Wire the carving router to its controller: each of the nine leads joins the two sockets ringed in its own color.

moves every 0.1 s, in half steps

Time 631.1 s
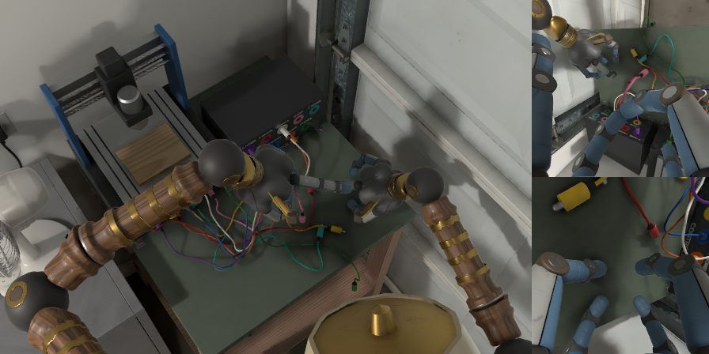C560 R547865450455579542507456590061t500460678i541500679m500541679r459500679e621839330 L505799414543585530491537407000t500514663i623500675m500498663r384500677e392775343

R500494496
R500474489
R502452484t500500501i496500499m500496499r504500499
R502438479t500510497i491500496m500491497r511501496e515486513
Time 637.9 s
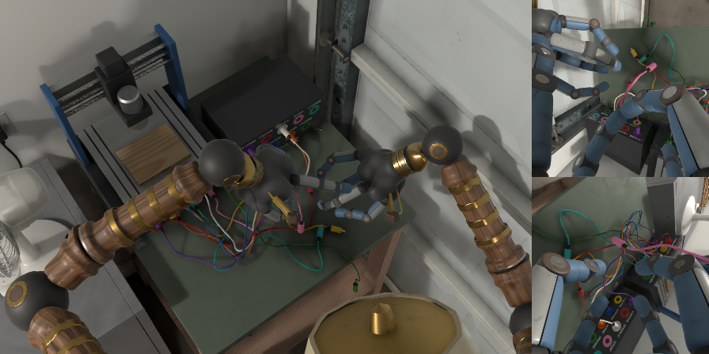C560 R529823422426567496449448568062t500459679i541500679m500541679r459500679e629825346 L506799414543586530491537407000t500514663i623500675m500498663r384500677e392775343

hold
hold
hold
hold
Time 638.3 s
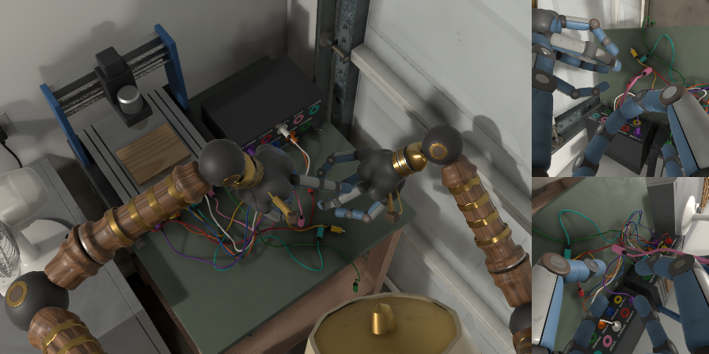C560 R529823422426567496449448568062t500459679i541500679m500541679r459500679e629825346 L506799414543586530491537407000t500514663i623500675m500498663r384500677e392775343

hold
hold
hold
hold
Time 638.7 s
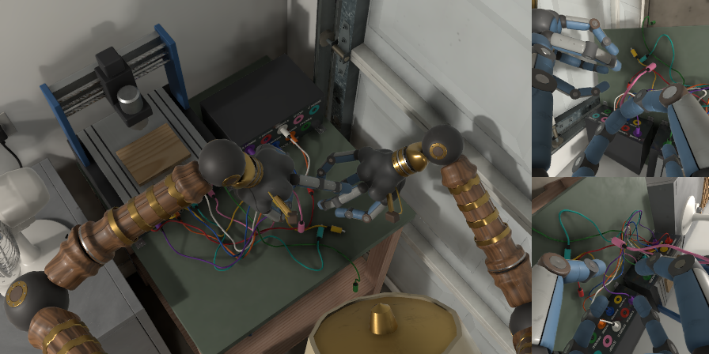C560 R529823422426567496449448568062t500459679i541500679m500541679r459500679e629825346 L506799414543586530491537407000t500514663i623500675m500498663r384500677e392775343

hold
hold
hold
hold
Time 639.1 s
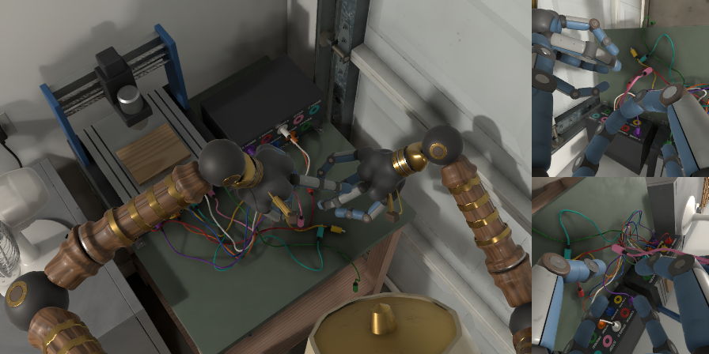C560 R529823422426567496449448568062t500459679i541500679m500541679r459500679e629825346 L506799414543586530491537407000t500514663i623500675m500498663r384500677e392775343

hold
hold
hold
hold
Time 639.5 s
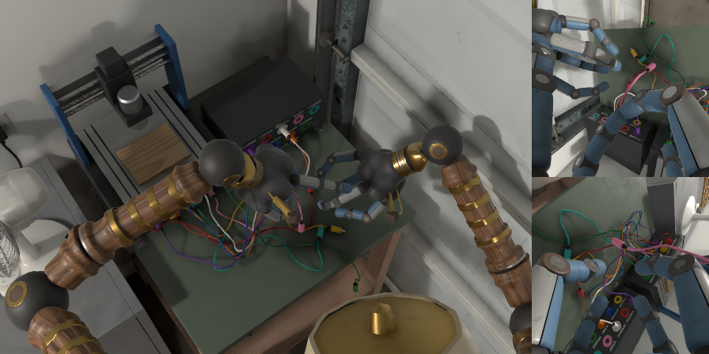C560 R529823422426567496449448568062t500459679i541500679m500541679r459500679e629825346 L506799414543586530491537407000t500514663i623500675m500498663r384500677e392775343

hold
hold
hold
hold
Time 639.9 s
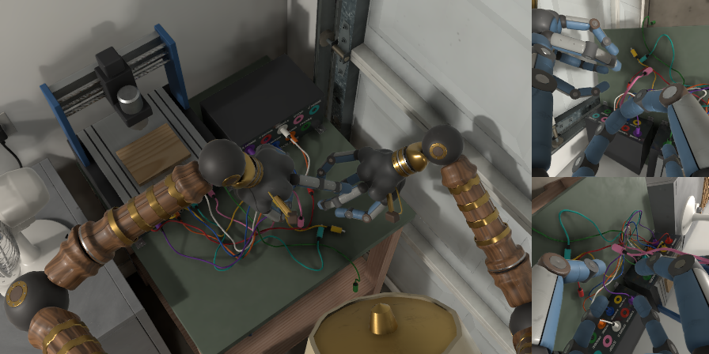C560 R529823422426567496449448568062t500459679i541500679m500541679r459500679e629825346 L506799414543586530491537407000t500514663i623500675m500498663r384500677e392775343

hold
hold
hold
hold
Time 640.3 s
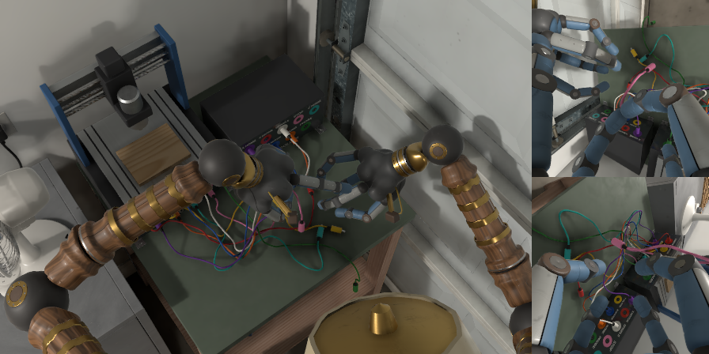C560 R529823422426567496449448568062t500459679i541500679m500541679r459500679e629825346 L506799414543586530491537407000t500514663i623500675m500498663r384500677e392775343

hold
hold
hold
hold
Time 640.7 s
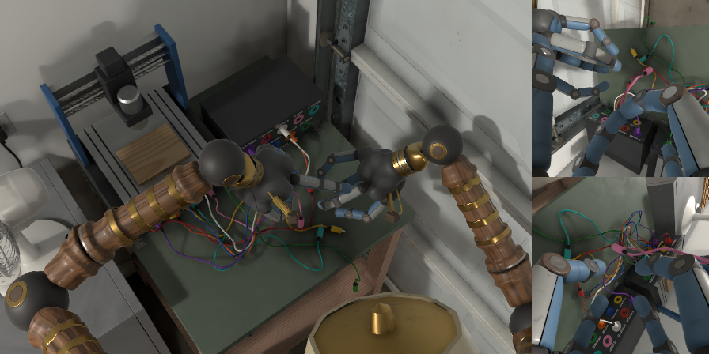C560 R529823422426567496449448568062t500459679i541500679m500541679r459500679e629825346 L506799414543586530491537407000t500514663i623500675m500498663r384500677e392775343

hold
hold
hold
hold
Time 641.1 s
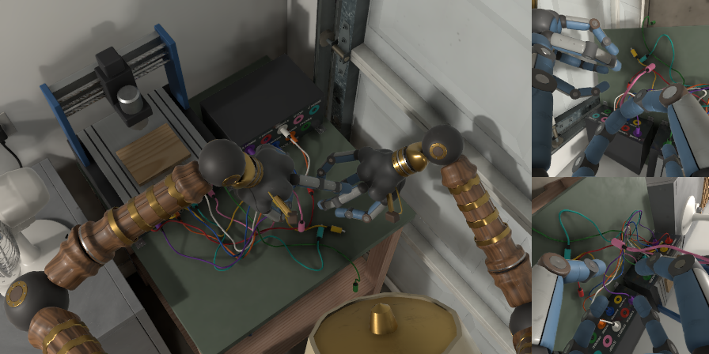C560 R529823422426567496449448568062t500459679i541500679m500541679r459500679e629825346 L506799414543586530491537407000t500514663i623500675m500498663r384500677e392775343

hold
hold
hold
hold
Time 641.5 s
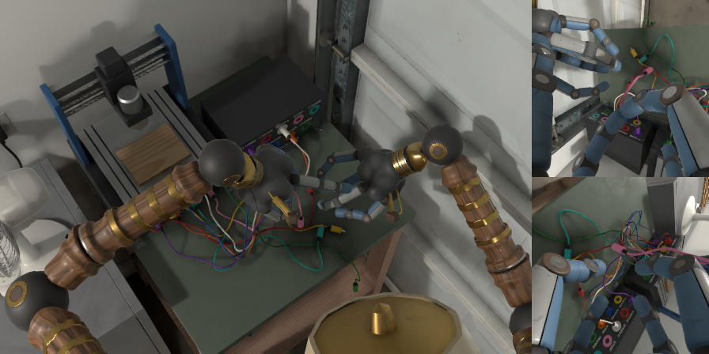C560 R529823422426567496449448568062t500459679i541500679m500541679r459500679e629825346 L506799414543586530491537407000t500514663i623500675m500498663r384500677e392775343

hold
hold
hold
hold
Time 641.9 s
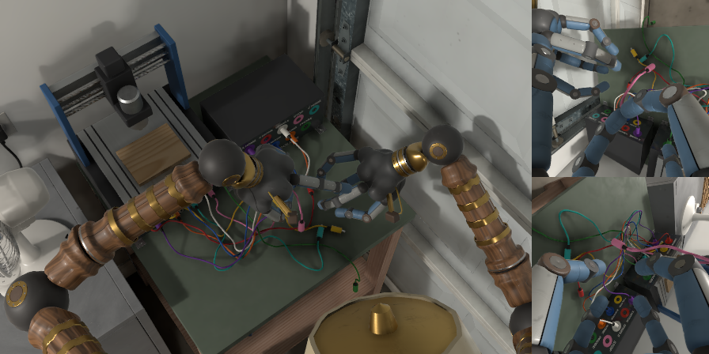C560 R529823422426567496449448568062t500459679i541500679m500541679r459500679e629825346 L506799414543586530491537407000t500514663i623500675m500498663r384500677e392775343

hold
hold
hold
R487514499500478491500
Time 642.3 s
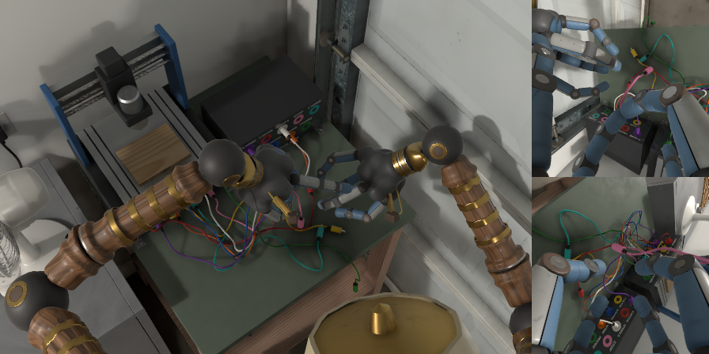C560 R529824422426568495447448567062t500459679i541500679m500541679r459500679e629825346 L506799414543586530491537407000t500514663i623500675m500498663r384500677e392775343

R476528500499458483500
R470532502497452479500
R471530500497452479500e460426579
R472526495499456483500
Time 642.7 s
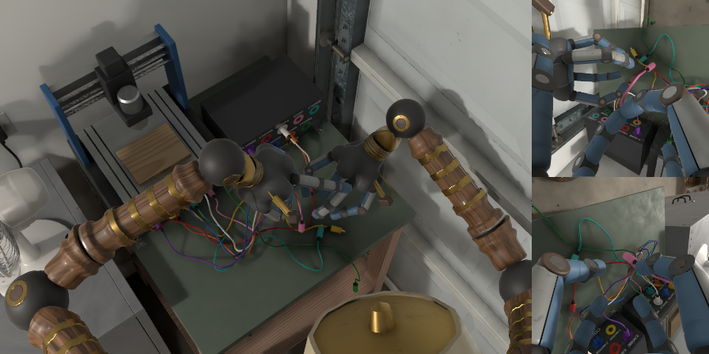C560 R523831422444577469420459543062t500459679i541500679m500541679r459500679e623811362 L505799415543586530491536407000t500514663i623500675m500498663r384500677e392775343

R473524492500462485500
R474520485499472487500
R474516481500480489500t500503500i497500500m500497500r503500500e470468531
R473514479501486493500t500509500i491500500m500492500r508500500e478476520
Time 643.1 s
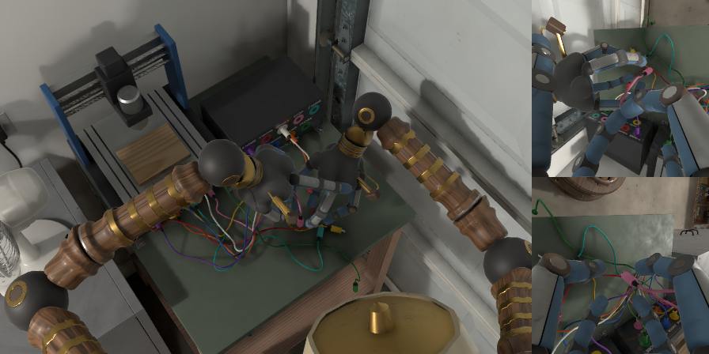C560 R517836419458581458409467526059t500461679i540500679m500539679r461500679e615803370 L505799414543586530491537407000t500514663i623500675m500498663r384500677e392775343

R475512478500490496500t500512500i487500500m500488500r512500500e479488512
R475512474501492497500t500512500i487500500m500488500r512500500
R478510475501492497500t500505500i494500500m500494500r506500500
R487504486t500505500i493500500m500494500r506500500
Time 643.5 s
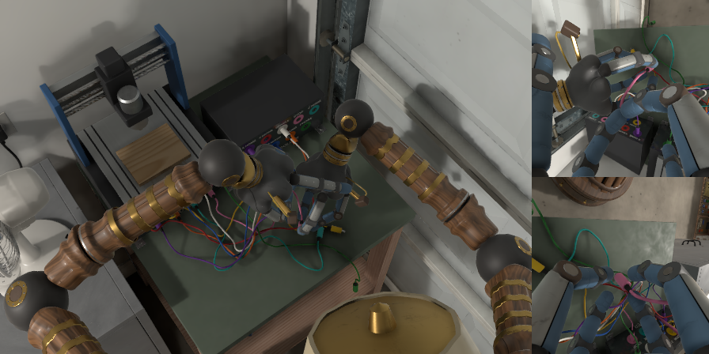C560 R512839414463582456407469520035t500473679i527500679m500528679r472500679e611802372 L505799414543585530491537407000t500514663i623500675m500498663r384500677e392775343

Rt500505500i494500500m500494500r506500500
R501498497t500505500i493500500m500494500r506500500
Rt500505500i493500499m500494500r506500500
Rt500505500i493500499m500494500r506500500
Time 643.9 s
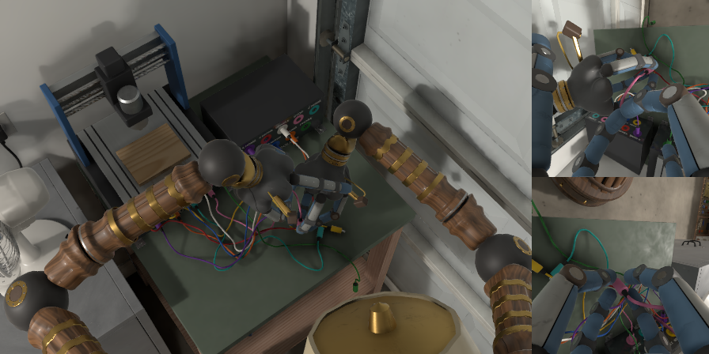C560 R512839414463582456407469520022t500480679i519500679m500521680r479500680e610802372 L505799414543585530491537407000t500514663i623500675m500498663r384500677e392775343

Rt500505499i494500499m500494499r506500499
Rt500506499i494500499m500493499r507500499
Rt500505500i495500500m500494500r506500500
Rt500500499i498500499m500498499r503500499
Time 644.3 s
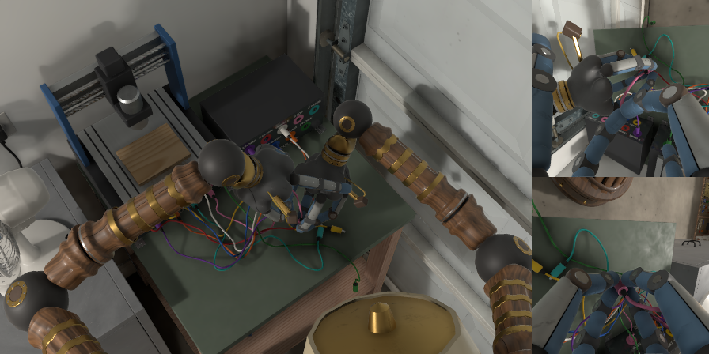C560 R512839414463582456407469520013t500484680i515500680m500516680r483500681e610802372 L505799414543585530491537407000t500514663i623500675m500498663r384500677e392775343

Rt500508495i487500492m500487492r514500491
Rt500516489i476500483m500476483r525500482
Rt500521486i470500478m500470478r532500477
Rt500520487i471500480m501472480r531500478
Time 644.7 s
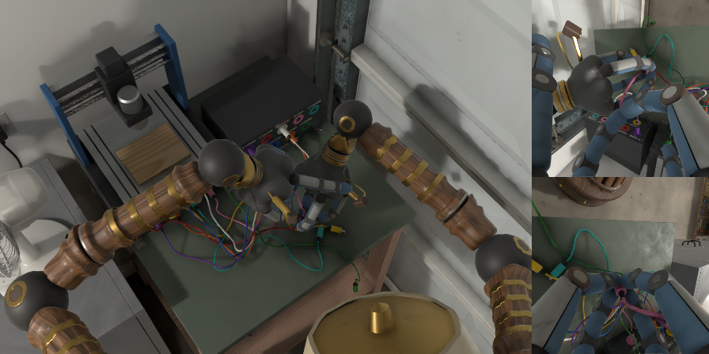C560 R512839414463582456407469520008t500485678i512500677m499513677r485500679e610802372 L505799414543585530491537407000t500514663i623500675m500498663r384500677e392775343

Ri472500481
Rm501473482
hold
L500500496i509500494m500510492
L493502490499496503500t500497496m500502495r492500496
R502498499503498501500 L484502483499490507500t500505499i516500489m500487499r480500489
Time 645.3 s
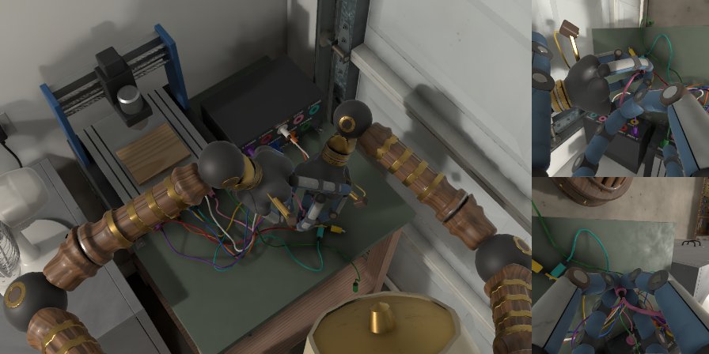C560 R512839414463582456407468520008t500485678i512500677m499513677r485500679e610802372 L504799413541586530493536407000t500515662i626500673m500497662r380500675e391775343

R501494508521490508500 L472500475498482510500t500511500i521500484m500479500r478500487e486478493
R500488520540480515500 L459498466495476513500t500511502i517500486m500478502r480500487
R502486523549476518500 L448496457494472516500i508500493m500486502r487500490
R502488523550476519500 L441496451493468518500i504500497
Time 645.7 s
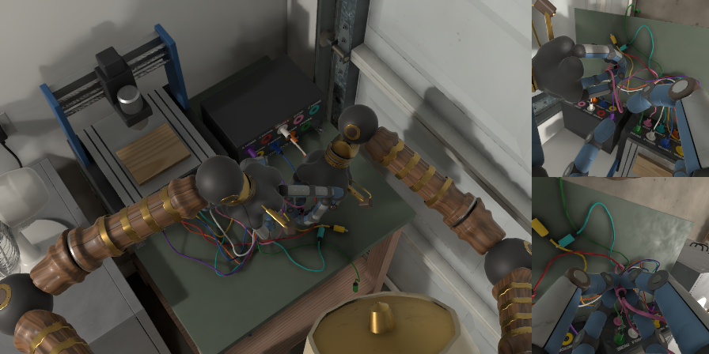C560 R512837419459588475410456495008t500485678i512500677m499513677r485500679e615803370 L493799406526591534507533406030t500526663i644500659m500476662r356500659e387770340

R504488524550476519500e538514481 L439494450494466520500
R503488527550476519500 L442494453493468518500e487458495
R503488527550476519500i473499481m502474482 L466496471495480513500e494470501
R502490525550476519500 L489498490e499488503
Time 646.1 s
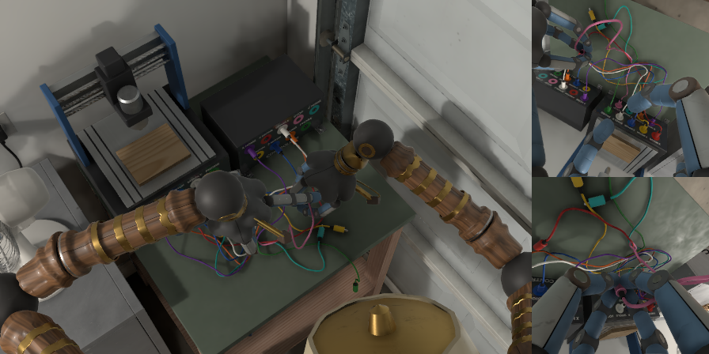C560 R512835426448586500421453461008t500485678i513500677m499513677r485500679e623807365 L483799398510593534522532408032t500526663i645500659m500474663r355500658e383762338

R503490527550478519500i472500480m501472480
R505492526549478518500
R508494529550478513500
R513498536550482509500 L501498497
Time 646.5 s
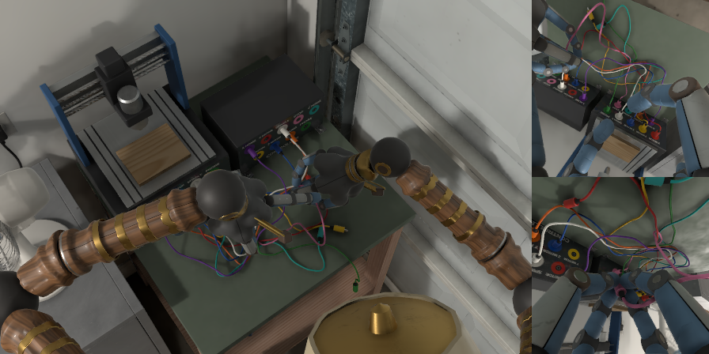C560 R512833434438575521435465432008t500485678i512500677m499513677r485500679e630815356 L483799398509594534521531407032t500526663i645500659m500474663r355500658e383762338

R524506544551488502500
R532512554552492494500
R541518563553498487500
R548524569554504483500e518518470
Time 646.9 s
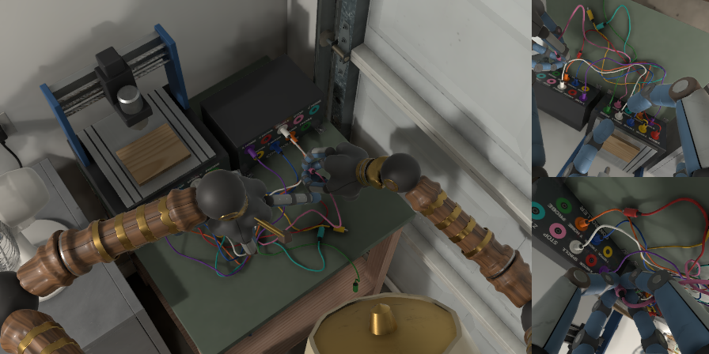C560 R520836448441566546438499421008t500485678i512500677m499513677r485500679e634820348 L483799398509594534521531407032t500526663i645500659m500474663r355500658e383762338

R549526570553506481500
R547528571553506481500
R541528567552506484500
R530528563550504485500
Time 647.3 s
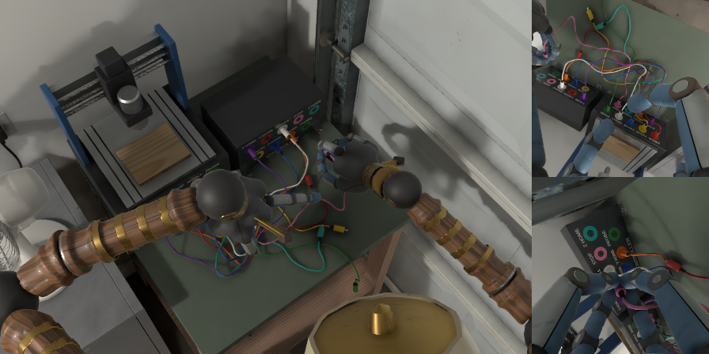C560 R530841464450551570439537430008t500485678i512500677m499513677r485500679e636825341 L483799398509594534521531407032t500526663i645500659m500474663r355500658e383762338

R512528556545498489500
R494528546541494493500
R480528539535492495500
R468526536533490496500
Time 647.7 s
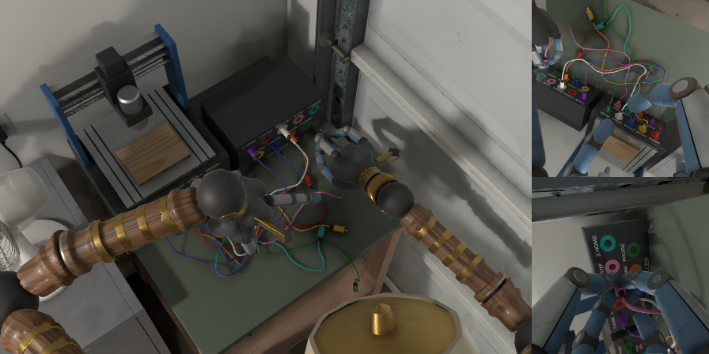C560 R527847475448532580445559441008t500485678i512500677m499513677r485500679e632829339 L483799398509594534521531407032t500526663i645500659m500474663r355500658e383762338

R463524534531488497500
R465524531528488499500
R480514520518492501500
hold
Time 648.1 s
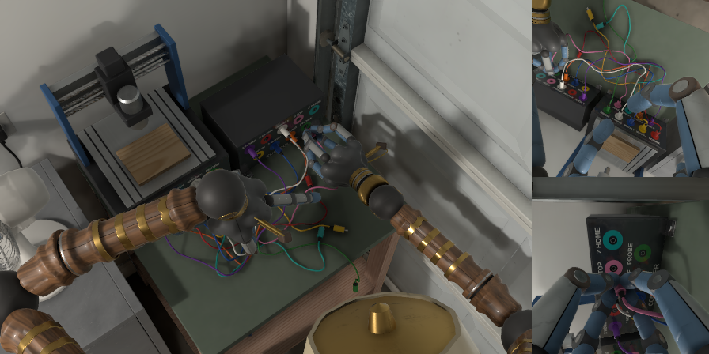C560 R521850481443519580451570448008t500485678i512500677m499513677r485500679e626830342 L483799399509594534521531407032t500526663i645500659m500474663r355500658e384762338

hold
hold
hold
hold
R500500500
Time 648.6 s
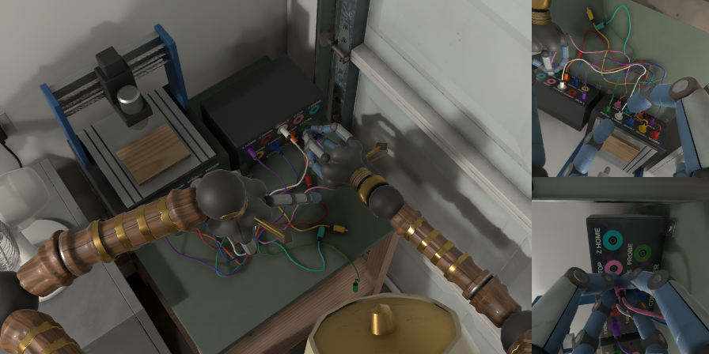C560 R521850481443519580450569448008t500485678i512500677m499513677r485500679e625830342 L483799398509594534521531407032t500526663i645500659m500474663r355500658e383762338

hold
hold
hold
R493498510
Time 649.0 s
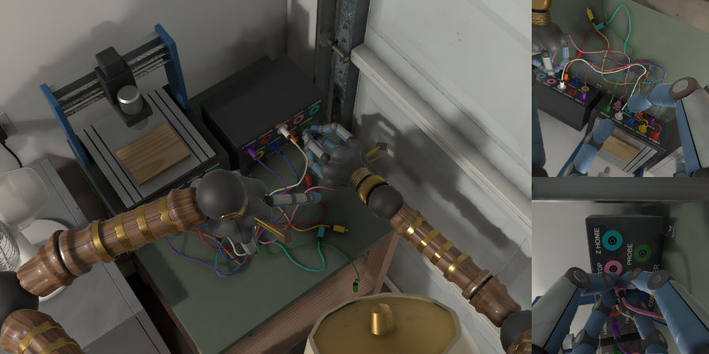C560 R521850481443519580450569448008t500485678i512500677m499513677r485500679e625830342 L483799398509594534521531407032t500526663i645500659m500474663r355500658e383762338

R484498522
R480498529
R482500528
R486498522
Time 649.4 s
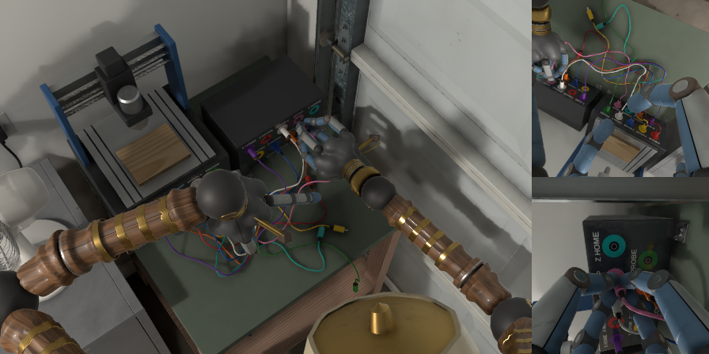C560 R517851488443519580450569448008t500485678i512500677m499513677r485500679e620827348 L483799399509594534521531407032t500526663i645500659m500474663r355500658e384762338

R489496514
R493496510
R498498505
hold
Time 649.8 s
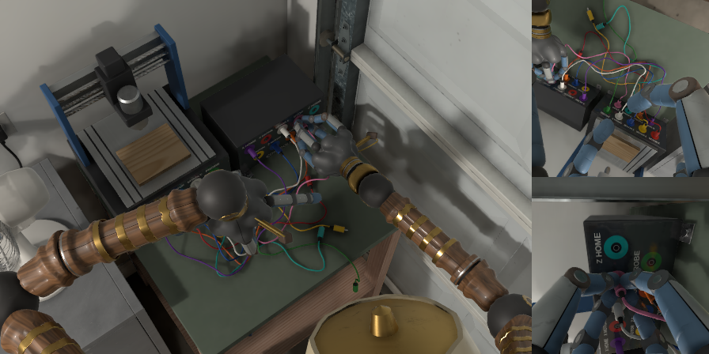C560 R516850489443519580450569448008t500485678i512500677m499513677r485500678e619826350 L483799398509594534521531407032t500526663i645500659m500474663r355500658e384762338

hold
R498500505
R495500509
R492500512
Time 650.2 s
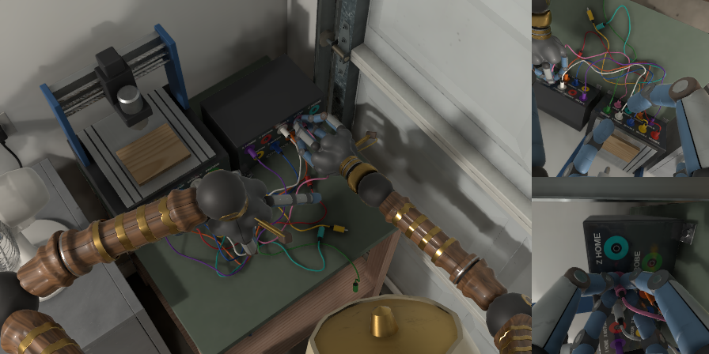C560 R515850490442519580450569448008t500485678i512500677m499513677r485500678e618826350 L483799398509594534521531407032t500526663i645500659m500474663r355500658e384762338

R490500513
R489500516497500497500
R487500521493500494500
R487504525497494499500
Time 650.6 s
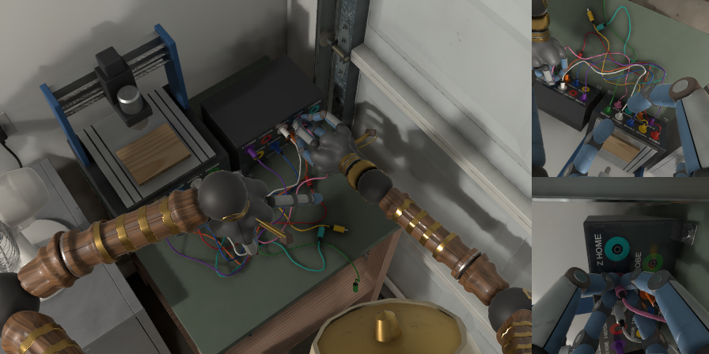C560 R515850490442521579452569446008t500486677i512501677m500514677r485500678e619823353 L484798398509594534521531407032t500526663i645500659m500474663r355500658e384762338

R488506527504490505500
R484508524510498507500
R481508521510510507500
R480506520502516499500
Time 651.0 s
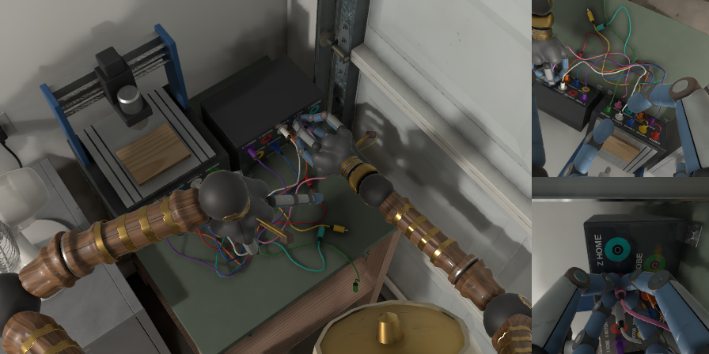C560 R515850490442514580448569450008t500486677i512501676m499513676r485501677e616826351 L484799398509594534521531407032t500526663i645500659m500474663r355500658e384762339

R478504520492516492500
R479502522493504494500
R484504524497494497500
R484506524499494498500
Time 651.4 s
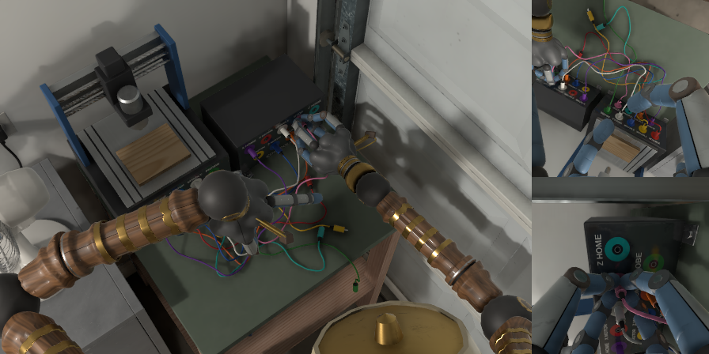C560 R515850490443518580449569449008t500487676i512501676m499514676r485501677e615827350 L484799398509594534521531407032t500526663i645500659m500474663r355500658e384762339

R484506524
hold
hold
R491504510t500518489i473499482m501472482r529499481
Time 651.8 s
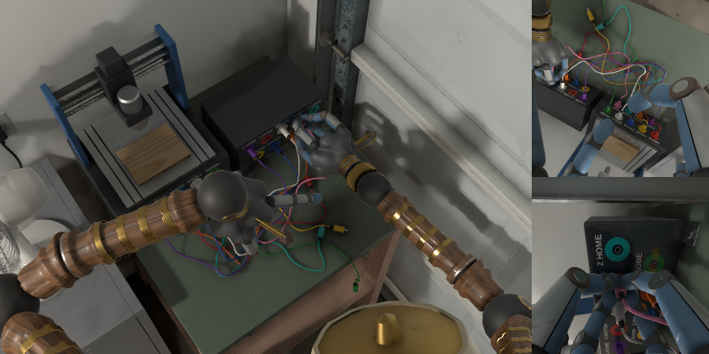C560 R515850490443518580450569449008t500486677i512501676m499513676r485500677e616826351 L483799398509594534521531407032t500526663i645500659m500474663r355500658e384762338

R499502498t500512493i480499488m501480488r522499487
R499500498t500502498i495499497m501494497r507500496
R498500496t500496501i506500502m501505502r497500501
R499498494t500495502i508500502m501507503r496500501
